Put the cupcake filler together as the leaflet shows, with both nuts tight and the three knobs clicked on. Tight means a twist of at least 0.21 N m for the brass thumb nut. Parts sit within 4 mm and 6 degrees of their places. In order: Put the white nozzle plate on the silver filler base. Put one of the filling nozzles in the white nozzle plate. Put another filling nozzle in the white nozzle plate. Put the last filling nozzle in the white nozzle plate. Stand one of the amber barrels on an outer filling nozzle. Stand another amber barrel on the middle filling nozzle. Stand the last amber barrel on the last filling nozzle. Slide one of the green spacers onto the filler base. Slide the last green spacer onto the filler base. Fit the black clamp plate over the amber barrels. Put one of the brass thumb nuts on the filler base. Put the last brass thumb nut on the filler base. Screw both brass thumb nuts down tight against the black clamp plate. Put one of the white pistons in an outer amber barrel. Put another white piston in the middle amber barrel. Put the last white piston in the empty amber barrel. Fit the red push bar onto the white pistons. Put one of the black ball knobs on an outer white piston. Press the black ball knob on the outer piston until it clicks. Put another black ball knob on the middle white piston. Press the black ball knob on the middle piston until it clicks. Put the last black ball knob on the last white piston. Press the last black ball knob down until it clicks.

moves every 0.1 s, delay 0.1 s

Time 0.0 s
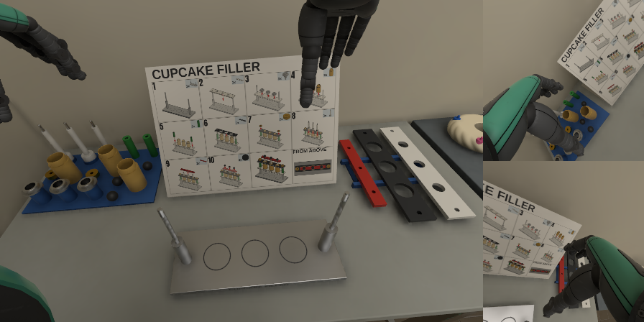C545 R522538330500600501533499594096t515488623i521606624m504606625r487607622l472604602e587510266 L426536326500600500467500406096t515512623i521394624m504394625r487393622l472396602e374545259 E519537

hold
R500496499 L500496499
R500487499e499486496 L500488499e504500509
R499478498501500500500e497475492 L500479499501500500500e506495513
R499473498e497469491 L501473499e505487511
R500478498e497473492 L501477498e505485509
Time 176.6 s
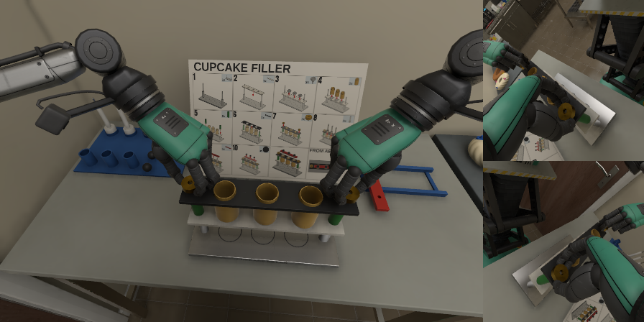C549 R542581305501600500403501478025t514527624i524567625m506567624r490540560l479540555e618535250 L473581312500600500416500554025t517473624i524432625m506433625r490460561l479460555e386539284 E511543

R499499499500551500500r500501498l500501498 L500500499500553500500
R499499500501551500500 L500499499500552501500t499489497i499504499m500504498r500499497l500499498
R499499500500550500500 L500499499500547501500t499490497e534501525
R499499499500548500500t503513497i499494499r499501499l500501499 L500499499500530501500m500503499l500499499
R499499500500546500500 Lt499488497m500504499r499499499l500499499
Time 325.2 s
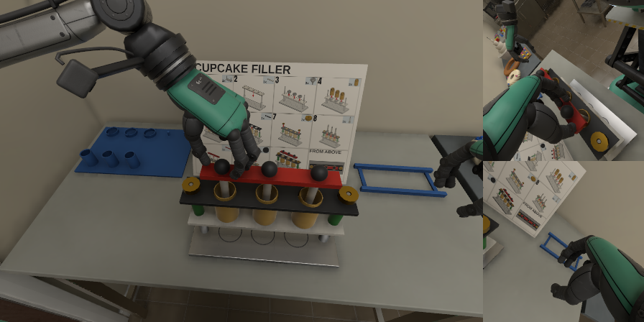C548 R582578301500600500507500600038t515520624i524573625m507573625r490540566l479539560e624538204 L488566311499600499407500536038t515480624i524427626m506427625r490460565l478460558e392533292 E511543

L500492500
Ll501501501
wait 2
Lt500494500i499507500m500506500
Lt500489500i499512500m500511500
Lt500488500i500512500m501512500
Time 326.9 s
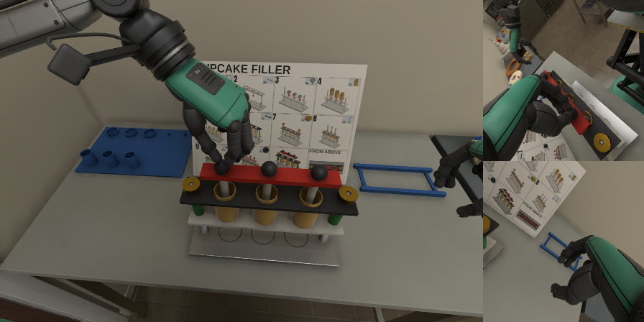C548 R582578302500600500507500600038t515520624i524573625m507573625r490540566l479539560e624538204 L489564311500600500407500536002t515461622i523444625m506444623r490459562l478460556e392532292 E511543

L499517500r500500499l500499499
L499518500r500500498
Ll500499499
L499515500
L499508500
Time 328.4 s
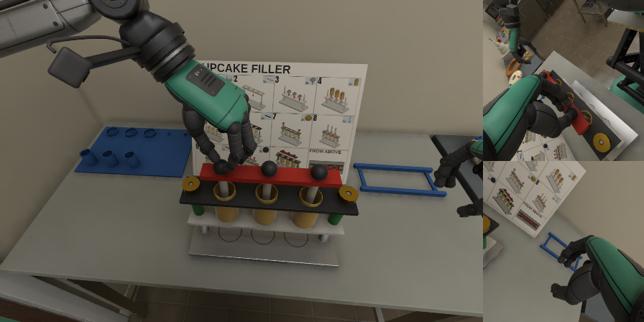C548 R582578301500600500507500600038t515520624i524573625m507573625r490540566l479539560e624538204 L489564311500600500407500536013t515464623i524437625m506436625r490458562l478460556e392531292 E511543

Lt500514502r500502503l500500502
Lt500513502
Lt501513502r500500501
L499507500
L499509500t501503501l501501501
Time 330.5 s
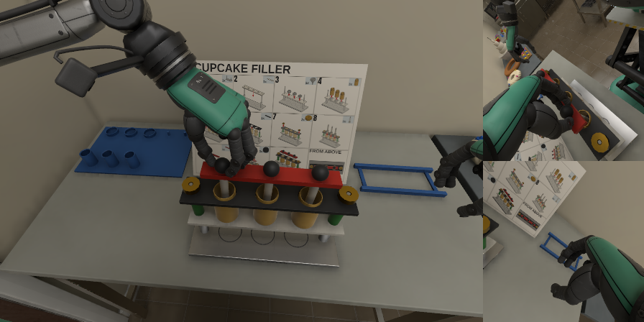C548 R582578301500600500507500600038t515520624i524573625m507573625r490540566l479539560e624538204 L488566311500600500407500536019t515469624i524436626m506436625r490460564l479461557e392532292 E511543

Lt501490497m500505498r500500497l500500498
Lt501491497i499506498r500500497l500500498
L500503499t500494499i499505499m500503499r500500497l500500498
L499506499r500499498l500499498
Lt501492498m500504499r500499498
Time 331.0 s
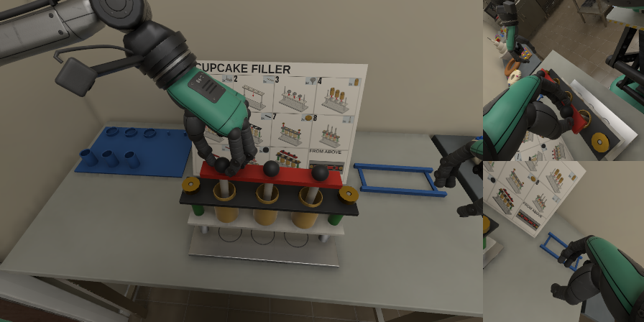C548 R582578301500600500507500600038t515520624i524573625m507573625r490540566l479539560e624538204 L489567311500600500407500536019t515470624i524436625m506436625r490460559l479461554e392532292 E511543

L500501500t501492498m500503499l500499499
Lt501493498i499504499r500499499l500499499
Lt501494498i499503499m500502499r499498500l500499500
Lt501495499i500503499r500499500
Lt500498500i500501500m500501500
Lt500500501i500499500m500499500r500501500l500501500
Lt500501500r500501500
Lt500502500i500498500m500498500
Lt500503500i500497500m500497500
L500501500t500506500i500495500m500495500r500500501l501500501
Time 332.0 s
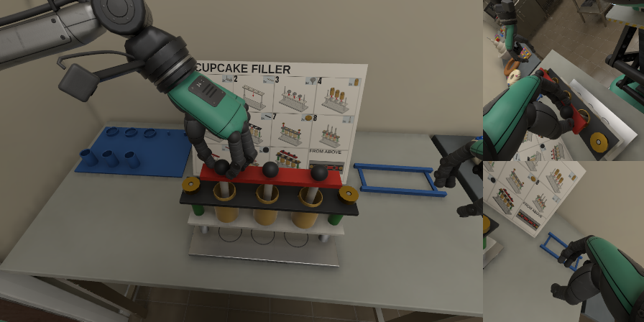C548 R582578301500600500507500600038t515520624i524573625m507573625r490540566l479539560e624538204 L488568311500600500407500536022t515472625i524435626m506435625r490459558l478460552e392533292 E511543

Lt500509500i500493500m500493500r500501504l500500503
Lt501509500l500501503
Lt501508500r500502503
Lr500500502l500500502
Li500499500r500500502l501500502
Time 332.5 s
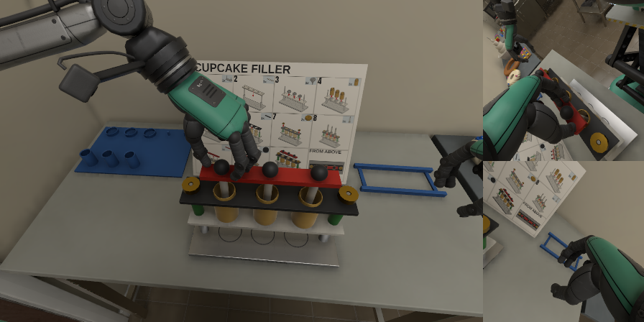C548 R582578301500600500507500600038t515520624i524573625m507573625r490540566l479539560e624538204 L488568311500600500407500536038t515481624i524428625m506428625r490460562l478460555e392533292 E511543

L500500500r500500502
L500495500t500500499r500500502l500500502
L499487500t500497500i500501500m500501500r500499502l500500503
L497474501t500491499i499504499m500503499r500499500l500500501
L492465501t500486498i499506499m500505499r500500497l501500498
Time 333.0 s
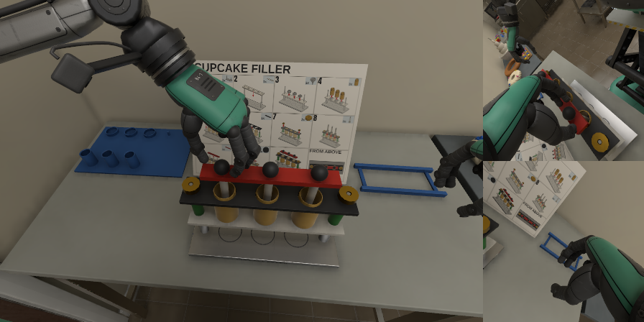C548 R582578301500600500507500600038t515520624i524573625m507573625r490540566l479539560e624538204 L488564311500600499407500536039t515481624i524428625m506428625r490460565l478461559e392532291 E511543

L477478502t499500500i500499500m500499500r500500501l500500501
L460499504t500504501m500497501l500500501e475499472
L450514505
L448518505
L450521505t500501500
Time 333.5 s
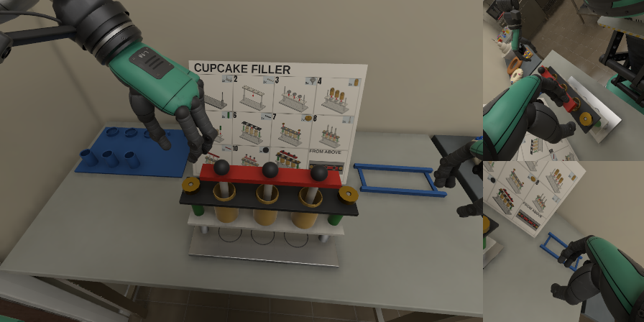C548 R582578301500600500507500600038t515520624i524573625m507573625r490540566l479539560e624538204 L471560313500600500407500536036t515478624i524428625m506427625r490460566l478461559e384531282 E511543

L451521505
L451520505
L450520505
L453519504
L458518504
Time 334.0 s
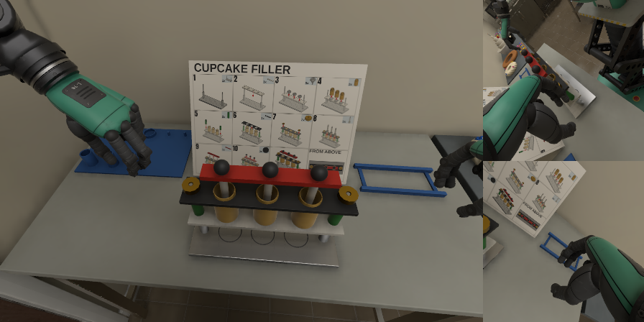C548 R582578301500600500507500600038t515520624i524573625m507573625r490540566l479539560e624538204 L444571315500600500407500536037t515479624i524428625m506427625r490460566l478461559e374532264 E511543

L471515503
L485513501
hold
L500502500
L500500500
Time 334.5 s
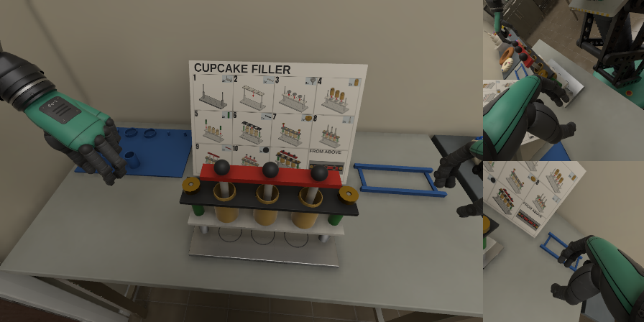C548 R582578301500600500507500600038t515520624i524573625m507573625r490540566l479539560e624538204 L434577316500600500407500536037t515479624i524428625m506427625r490460566l478461559e372532257 E511543

L500500500
hold
hold
hold
hold
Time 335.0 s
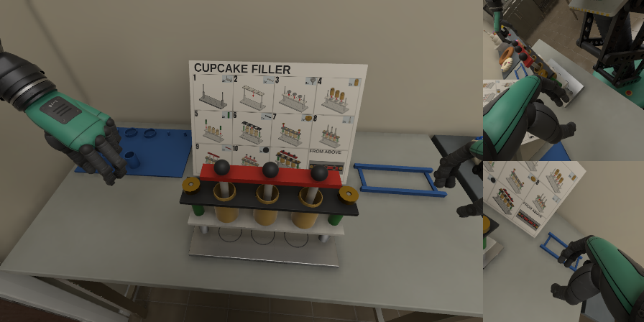C548 R582578301500600500507500600038t515520624i524573625m507573625r490540566l479539560e624538204 L434578316500600500407500536037t515479624i524428625m506427625r490460566l478461559e372532257 E511543

hold
hold
hold
hold
hold
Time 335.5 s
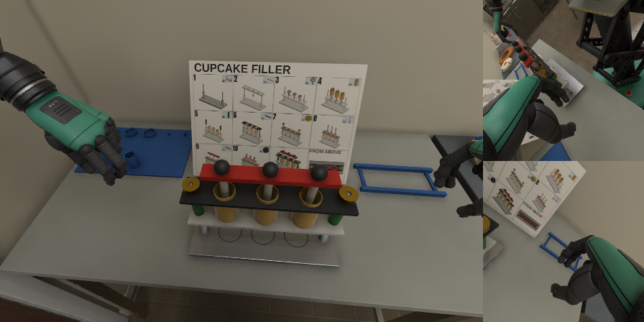C548 R582578301500600500507500600038t515520624i524573625m507573625r490540566l479539560e624538204 L434578316500600500407500536037t515479624i524428625m506427625r490460566l478461559e372532257 E511543

done
